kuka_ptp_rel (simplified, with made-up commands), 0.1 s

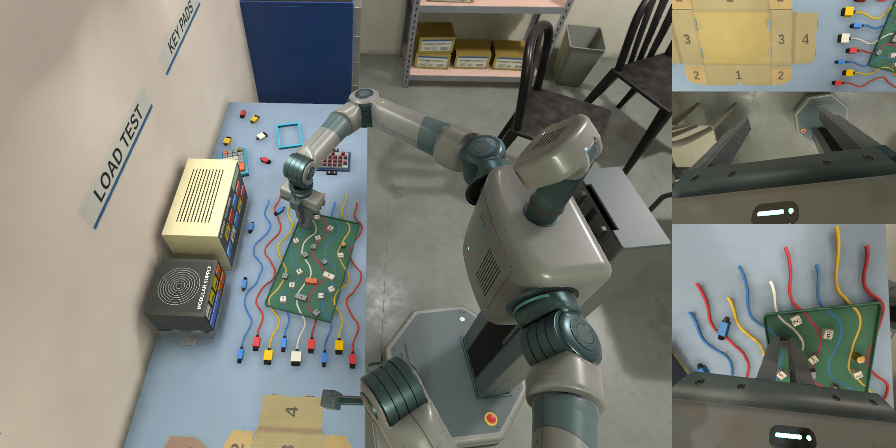R joints 71 56 -73 113 -100 95 1, 545 -321 20, 0 0 -100, -81 58 0, 16. L joints 115 65 -85 125 -65 106 -115, 430 336 273, 0 0 -100, 0 -100 0, 128. Torso joints 698. Base. Camera 512 476 1119, -5 -58 -81, -100 10 -1

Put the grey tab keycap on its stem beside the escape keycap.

R: GRIP(13.0)
